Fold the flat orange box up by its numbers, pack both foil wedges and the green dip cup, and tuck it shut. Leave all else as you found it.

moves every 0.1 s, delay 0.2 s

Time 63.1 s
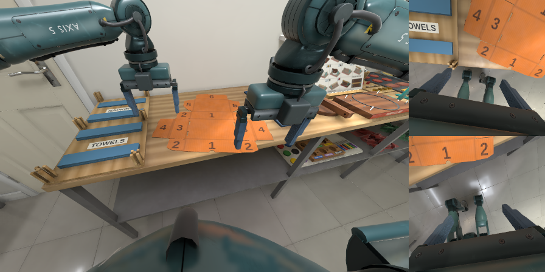C542 R532554304499600500599501510110e605518296 L463557339500600500599500511110e406511291

hold
B505500497
B517498490
B533496480
B547494472
B554493467
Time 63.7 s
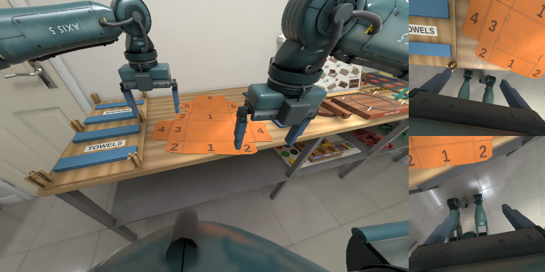C542 R532554304499600500599501510110e605518297 L463557339500600500599500511110e406511292

B553493467
B546494471
B534496479
B518498489
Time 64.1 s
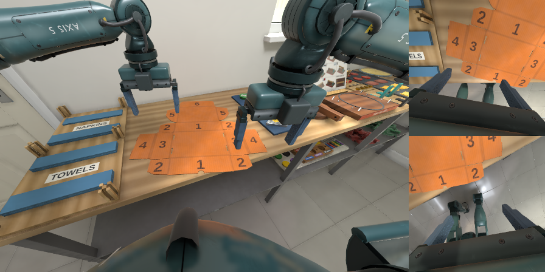C542 R532554304499600500599501510110e605518296 L463557338500600500599500511110e406511290

hold
hold
hold
hold
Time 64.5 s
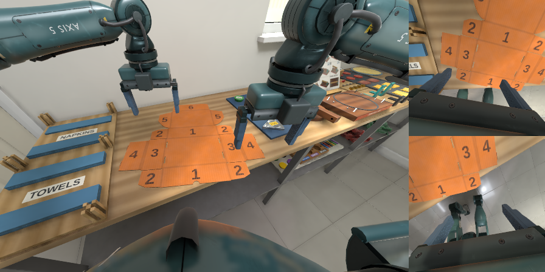C542 R532554304499600500599501510110e605518297 L463557339500600500599500511110e406511291

hold
hold
hold
L501501500500500499500
L504501500500500498500
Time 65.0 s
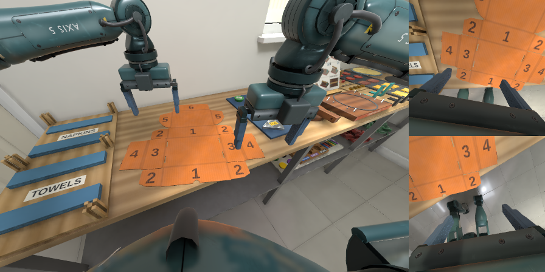C542 R532554304499600500599501510110e605518296 L463557339500600500599500511110e406511291

L509502499500500496500
L514503499499499493500e500501500
L518504498499499491500e499501500
L522503498499499489500e498503500
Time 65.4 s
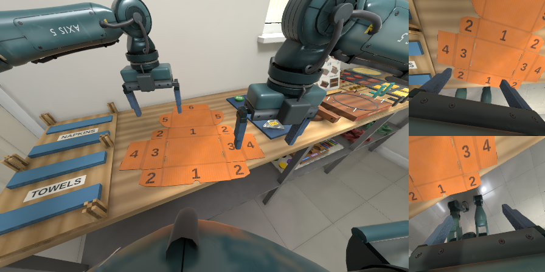C542 R532554304499600500599501510110e605518296 L467558338506600499599494511110e406512291

L526503497499498486500e498503500
L529502496498497484500e497504500
L533500496497496482500e497505500
L536498496497495480500e498505501
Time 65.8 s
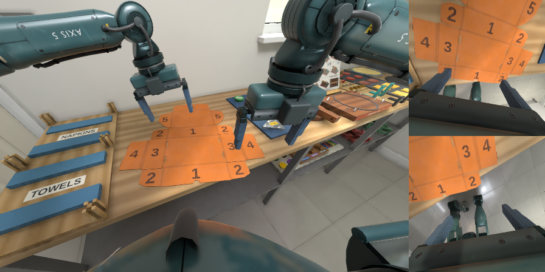C542 R532554304499600500599501510110e605518296 L478559337525597498596475515110e405513291

L538495496496494478500e497507501
L539490496495492476500e496506500
L539486498494491475500e496507500
L538482500492489474500e497507501
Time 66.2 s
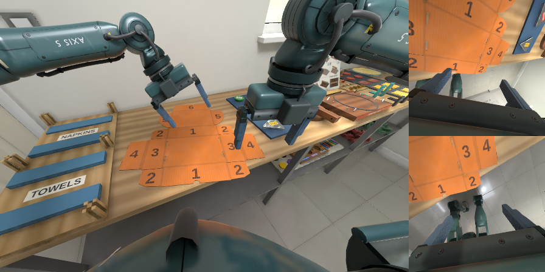C542 R532554304499600500599501510110e605518296 L494557335555584497582448525110e404515292

L537478503491487473500e496509501
L533475507490484473500e496508500
L528473512488482472500e496509500
L522472517487480472500e495510500
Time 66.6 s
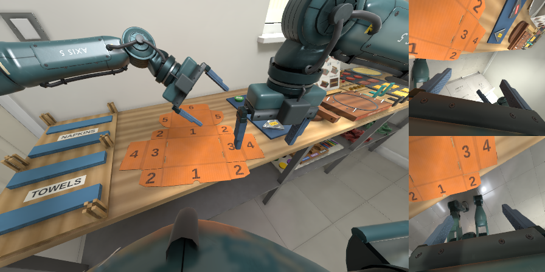C542 R532554304499600500599501510110e605518296 L509548337582557501550427546110e403518292

L515473523486478473500e497508501
L508475528484477474500e497509501
L501479534483475475500e498509501
L493486539482473476500
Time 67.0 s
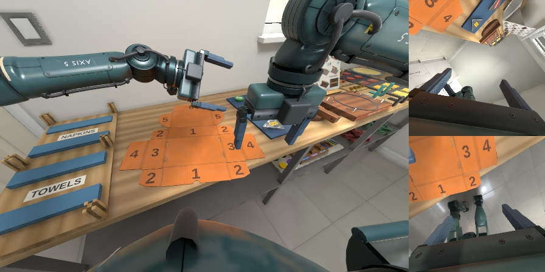C542 R532554304499600500599501510110e605518296 L516537346595523522501429570110e401522292

L485493543482471478500
L477501544481470480500e500509502
L470510545480468482500e501507502
L463520546478466484500e502509503
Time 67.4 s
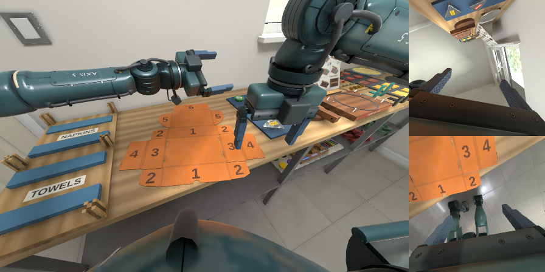C542 R532554304499600500599501510110e605518296 L510534363583504556451457576110e401526293

L456528545476465485500e504509504
L448536543474463486500e506509505
L440542539472460485500
L434546532470458483500
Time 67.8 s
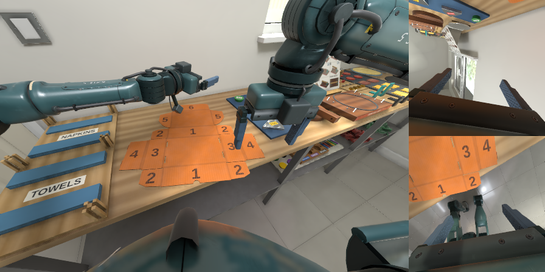C542 R532554304499600500599501510110e605518296 L492545382546515587412496547110e403530295

L434548523469458481500
L437545514470459480500e512503507
L445541505473461479500e511502506
L454536497475462479500e512501506
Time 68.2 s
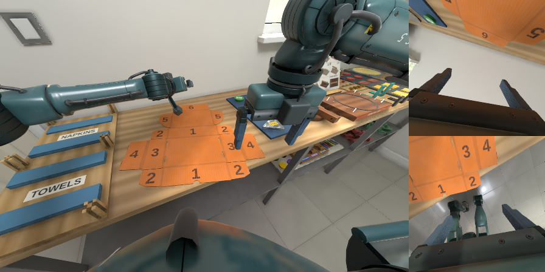C542 R532554304499600500599501510110e605518296 L464565392500550587406529483110e406533297

L464533490476464480500e513501506
L472528484477467481500e511501505
L480524481479470482500e509503504
L487519479480472483500e509501503
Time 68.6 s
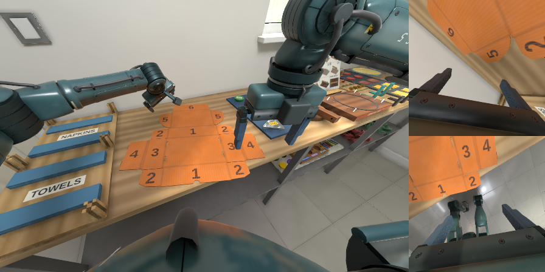C542 R532554304499600500599501510110e605518296 L448579388479579557441537428110e411533299

L493516478481474484500e509502504
L497512479483477486500e508501503
L500509480484480488500e508502503
L502506482485483489500e507503502
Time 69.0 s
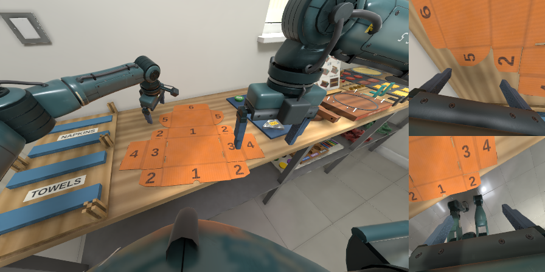C542 R532554304499600500599501510110e605518296 L444586379484595526481523404110e414534301

L504503484487486490500e506500502
L504502486489488492500e504501500
L504500489492491494500e502500500
L503500491493493495500
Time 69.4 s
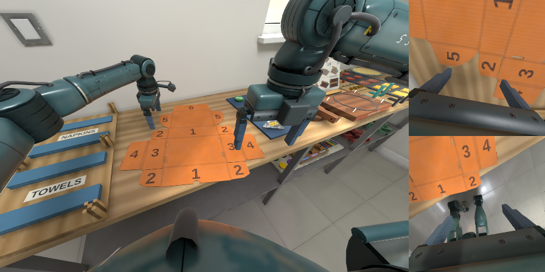C542 R532554304499600500599501510110e605518296 L445588372495600504506504400110e417535301

L502500494495495496500
L502500497497497498500
hold
hold
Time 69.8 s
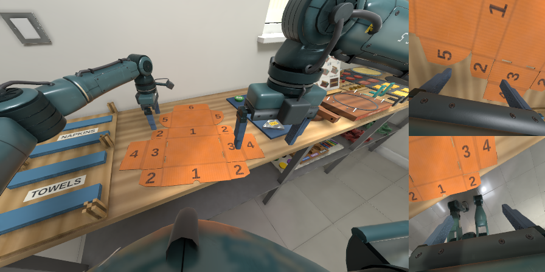C542 R532554304499600500599501510110e605518296 L447588369500600496514496401110e418535302

L500500500
R499500499
R497501498498500502500
R494501495495500504500
R491502492493501506500
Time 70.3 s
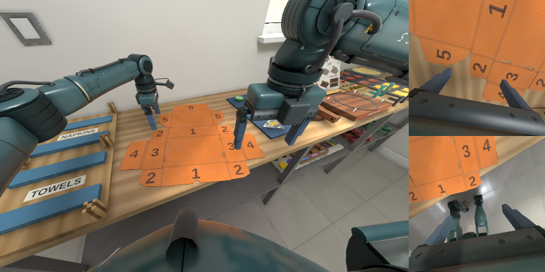C542 R531554303498600499599502510110e605518297 L447588369500600496514496401110e418535302

R488501489491501509500
R484500487488502511500e505505498
R481497485485503513500e504505498
R477494483483504515500e504508499
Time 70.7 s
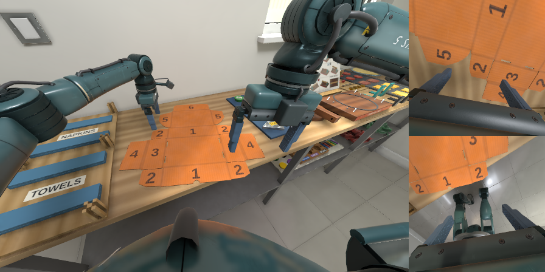C542 R526555299486598486599515508110e606521296 L447588369500600496514496401110e418535302

R475490483481505518500e505510498
R473484484479507520500e505512498
R471478487477509521500e506513498
R470471492475511522500e506514498
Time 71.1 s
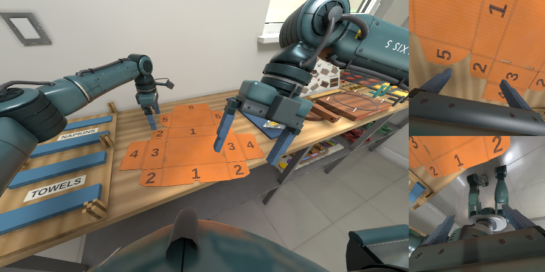C542 R516550292461584462592540493110e608524296 L447588369500600496514496401110e418535302

R470464500472514524500e506515497
R473458509471517525500e507515495
R477454521469520525500e509515493
R482453535467523524500e507515494
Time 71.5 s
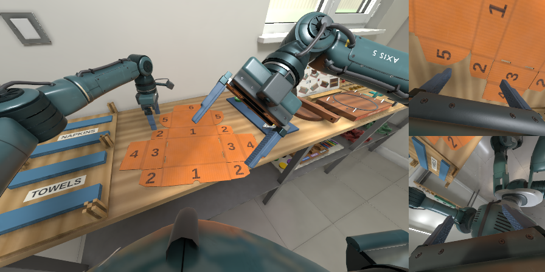C542 R504535291429546447569558457110e610530295 L447588369500600496514496401110e418535302

R489455551466526523500e508517493
R497460565464528522500e508516492
R507469579461531520500e508516492
R516482590459533517500e507515492
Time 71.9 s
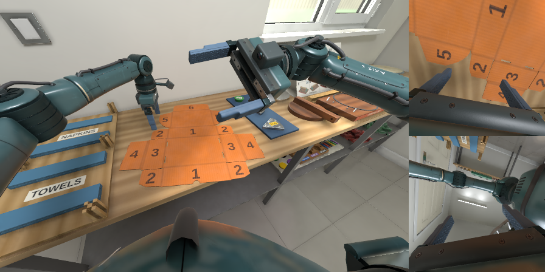C542 R499516312405494469526541413110e614537292 L447588369500600496514496401110e418535302

R524495593459533514500e506513493
R528508590459531512500e503511496
R530518585459529510500
R532527576459527509500
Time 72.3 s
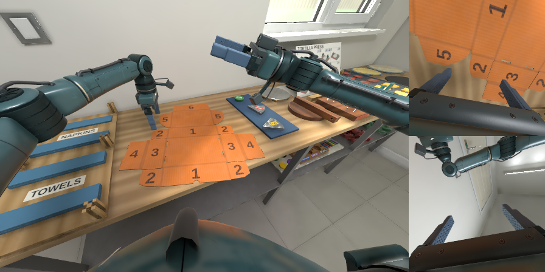C542 R508512350408471526478483404110e616542289 L447588369500600496514496401110e418535302

R535536567459526508500
R537544558459526508500
R538551548459525507500e497507503
R537557536459524507500
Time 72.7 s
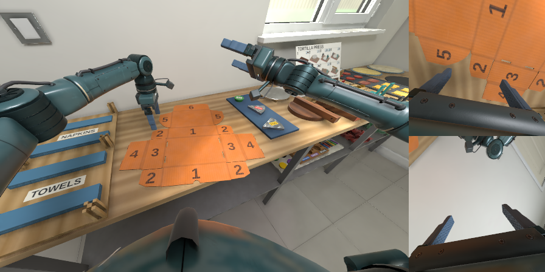C542 R523527380430491570454430445110e615544290 L447588369500600496514496401110e418535302

R534562526459523506500
R530563517460522505500
R523564510460520503500e486502515
R513561504461518501500e479502521
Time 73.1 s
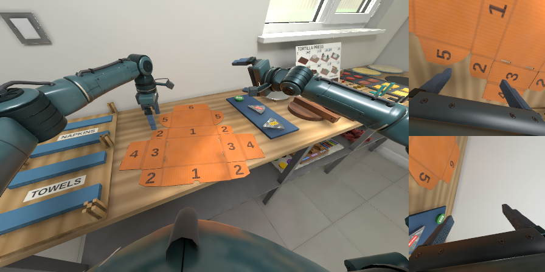C542 R537553392455534583454412511110e613546292 L447588369500600496514496401110e418535302

R503555498462516500500e474501524
R496548491463514498500e470499525
R492541484465512496500e468495525
R489532479466511495500e467494522
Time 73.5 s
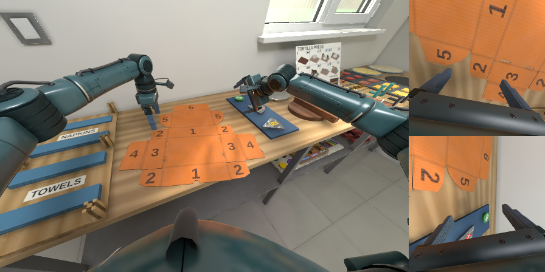C542 R539577391471575560464434566110e603547302 L447588369500600496514496401110e418535302

R487524476468510495500e465494521
R485517476472509495500e465490520
R484511480477508494500e466491516
R484505486482507494500e466491514
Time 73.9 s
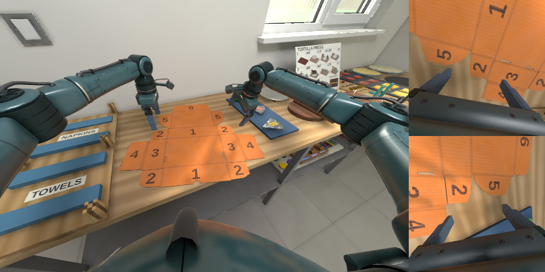C542 R533588382483596522473474593110e588544311 L447588369500600496514496401110e418535302

R484502491487507494500e469489511
R486501496491507494500e472490509
R488498499494506495500e474492507
R489496500496506495500e478492505 Le500497499
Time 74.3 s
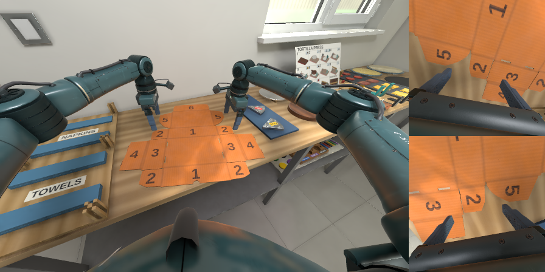C542 R527590377492600502482497598110e575539316 L447588369500600496514496401110e418535302

R491498500497505496500e482493502
R492497501498504497500e483494503
R494496501499504497500e487494501
R496498500
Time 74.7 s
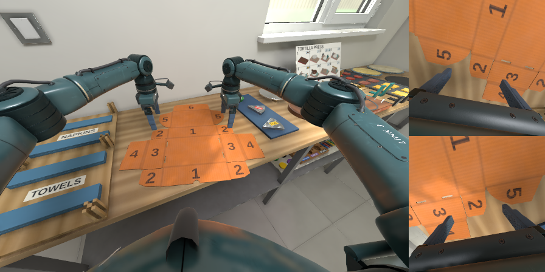C542 R522588377498600497489503599110e566536317 L447588369500600496514496401110e418534302

R498498500499501499500
hold
hold
hold
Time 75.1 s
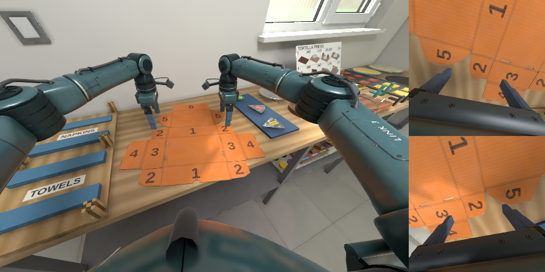C542 R521587377500600496492504600110e563535318 L447587369500600496514496401110e418534302

R500501500501501500470 L500501500500500500470
hold
hold
hold
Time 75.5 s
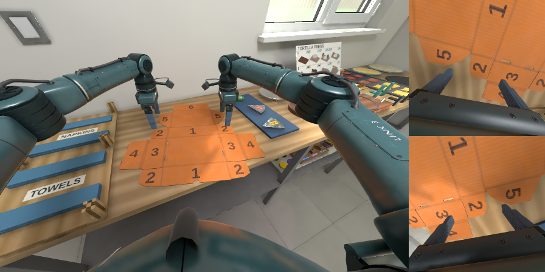C542 R521587377500600497493503600099e564535317 L447587369500600496514496401096e418534302

hold
hold
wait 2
R502518497 L502519495
R503534494 L504538491
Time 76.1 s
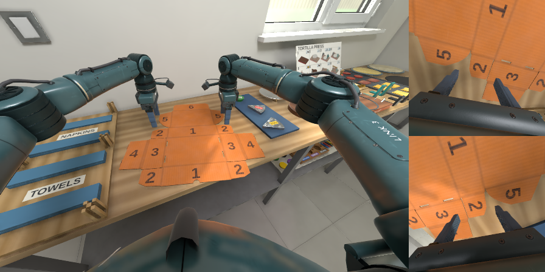C542 R521587377500600497493503600080e564535317 L447587369500600496514496401080e418534302

R503536495 L503541492
R502527498 L502531495
R500518499 L501521497
R500513499 L500515499
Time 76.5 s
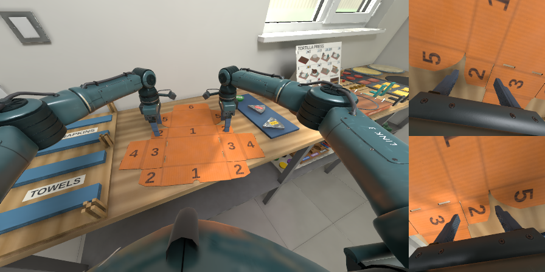C542 R522599376500600496493504600080e567542317 L448601366500600496514496401080e415542301

R500510500 L500511500
R500511500499499499484 L500512501500500500483
R500512500 L500513501
R500513500
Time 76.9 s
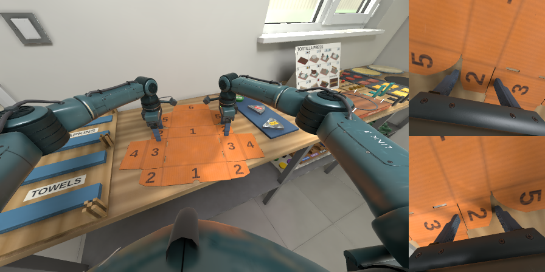C542 R522602376500600497493503600080e566543318 L448604366500600496514496401079e415543302

L500514500
R500514500 L500515499
hold
R500515500501500499500 L500515500501500500500
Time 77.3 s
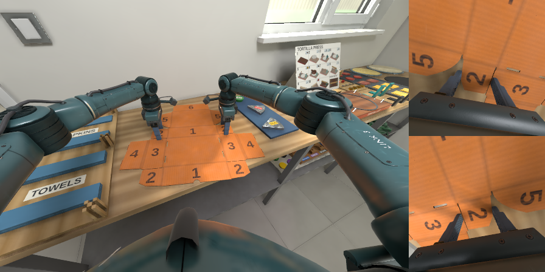C542 R522602376500600497492503600066e566543318 L448604367501600496514496401067e415543302

R501512500507500500500e517499497 L499513500507500501506e484500494
R502510500514500501500 L498509500515500502500
R503508500520500502500 L497507499521500503500
R503506499523500502494 L497506498523500503490
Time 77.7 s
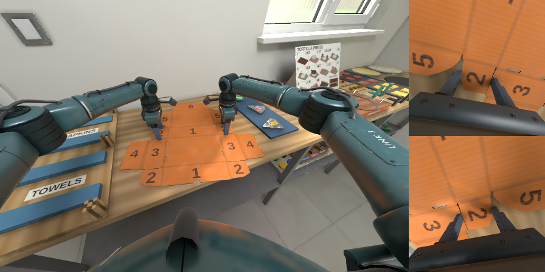C542 R522602377499600507492493599066e572542317 L448604367499600506514506401067e410542300

R503506498526500502500 L497506497525500503500
R503505496527500502500 L498505495526500504500
R503506495527499502500 L498505493526500504500
R503506493526499502500 L498506492525500504500
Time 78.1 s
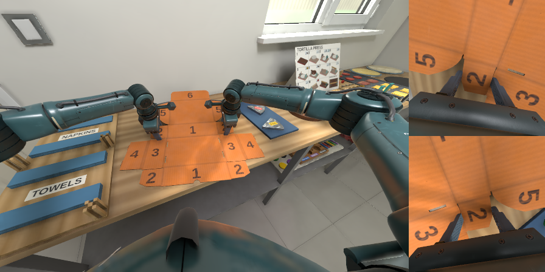C542 R522598376496591542494458590064e587540312 L448600366496591542514542410064e396541292

R503506491526499502494 L498507490526500504504
R502508491522499502500e516513490 L498508490522500503500
R502514497500499500500e502499499 L497514496500501500500
R502519505476499497510e487491508 L496519504475500498510
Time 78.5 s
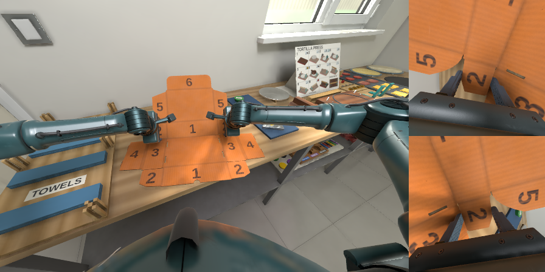C542 R523595373493567574497426567064e596544307 L448597363492567574511574434064e389544286

R501513510464500495506e475494514 L496512510464500497506e520490517
R501502512463501494540e464496517 L496504510462500497539e528494522
R500495507466500495539 L498495507465500497500
R499490498470500497500 L502490498470500496500
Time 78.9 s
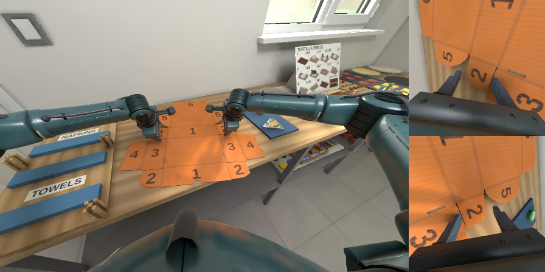C542 R523596376497592539494461592075e586540312 L447599366495592539513539409071e397540292

R500493489475500498500 L504492489475501497500
R500497488481500498500 L503498488481501497500
R500500491488500499500 L502501491488500498500
R500500496495500499500 L500501496495500500500
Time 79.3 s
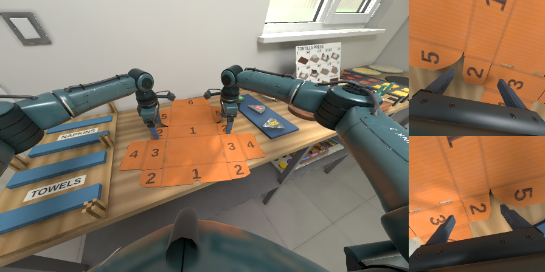C542 R522594373500600502492498600110e573539316 L448596363500600502514502401107e408539298

hold
R500501500
hold
hold
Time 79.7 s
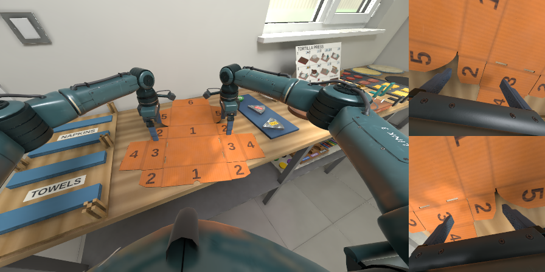C542 R522594372501600498492502600110e572539316 L448596362500600497514497401110e410539299

hold
R501502500 L500501500
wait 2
L499501500
hold
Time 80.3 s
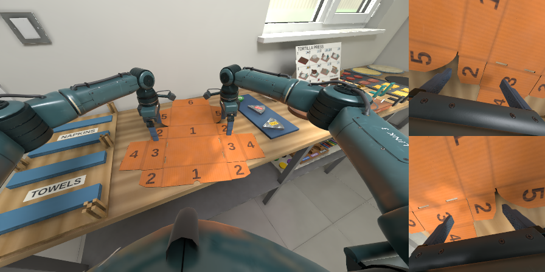C542 R523594372501600498492502600110e572539316 L448596362500600498514498401110e410539299

R500503500 L500504500
R500516500 L500516500
R501528500 L500528500500499500500
R501529500 L500529500
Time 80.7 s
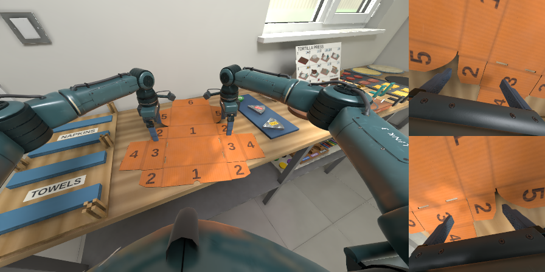C542 R523595372501600498492502600110e572541316 L448597362500600498514498401110e410541299

R501521500500500500486 L500521499500500500486
R502515499 L499515498
R503514499502500500500 L498515498502500501500
R503512499508500500500e519499495 L497511499509500501500e481499492
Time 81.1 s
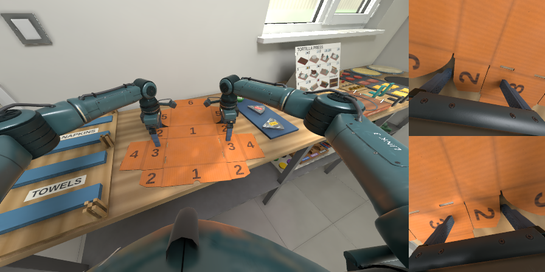C541 R523603372500600498492502600101e571544317 L448605362501600497514497401104e410544300

R503509498514500500493 L497508498515500502493
R503507497518500501500 L497507496518500503500
R504507495518500501492 L497507495518500503491
R504507493519500501500 L498507493519500503500
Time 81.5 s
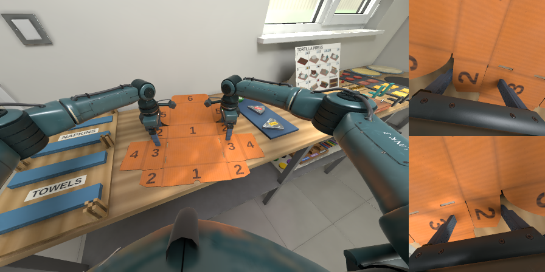C542 R523601372498599511492489599096e580542315 L448603362500599510514510402097e402542296

R503508493519500501494 L498507492519500503494
R503508491519499501500 L498507491519500503500
R503509491519499501491 L498509490519500503491
R503510490519499501500 L498510489518500503500
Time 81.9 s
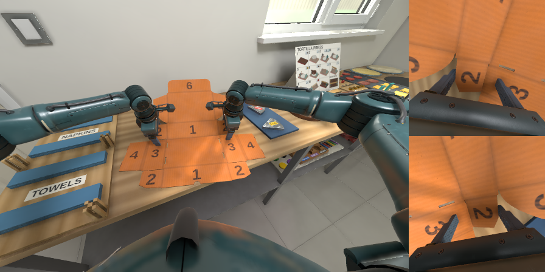C542 R523597370495592539494461592086e591541310 L448599360496592538514539409086e393541290

R502511490518499501493 L498512489518500503493
R502512489518499501500 L498512489517500503500
R502513489517499501490e510513492 L498514488517500503490
R502514488517499501490e507515493 L498515488517500503500
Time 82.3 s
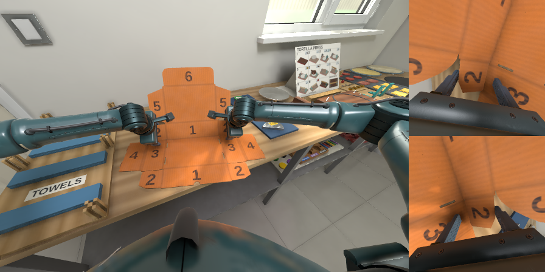C542 R524594367492575566496434575073e598544306 L449597357494575566512566426073e387544284

R502516488517499501492 L498517488516499504490e497516495
R501516488517500501500 L498517488516499504490
R501516489515500500491 L499518489515500504492
R501513488510499498500 L499515489509501504500
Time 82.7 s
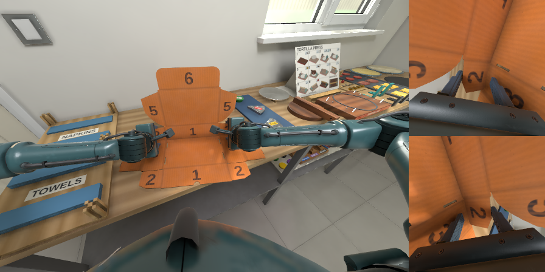C541 R524593363490549587499413549059e602551303 L449595353491549586510587451057e385551282

R501511487504498497489 L499514488502501504490
R500512485499498497500 L499515486498500503500
R500515489498499497488 L499517490497500502488
R499512495 L499514495
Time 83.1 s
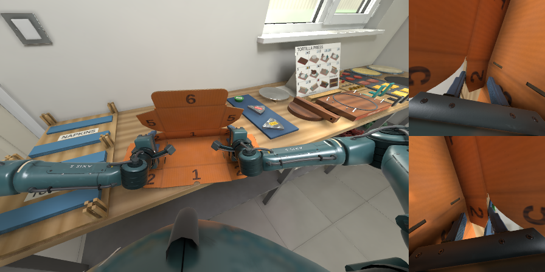C542 R525594358490532594499405532044e603556301 L450595348491532594505595468044e385556280

L499508497497500501497
R499506498
R499505499 L499507499
hold
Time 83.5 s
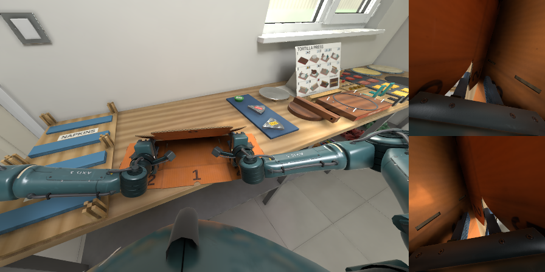C542 R525595356490532594497405532034e603556300 L450597346490532594504595468033e385556279

hold
R500501501500500500500 L500501501500500500500
hold
hold
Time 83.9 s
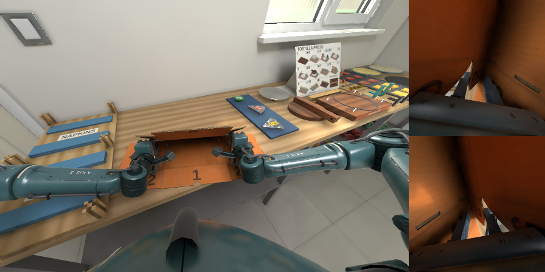C542 R526595356490532594497405531033e603556300 L450597346490532594504595468032e385556279

hold
hold
R499507507489500499510 L498508506490499498511
R498511514479500499521 L497512513480498496522
R498510517472501498500 L497512516472499496500
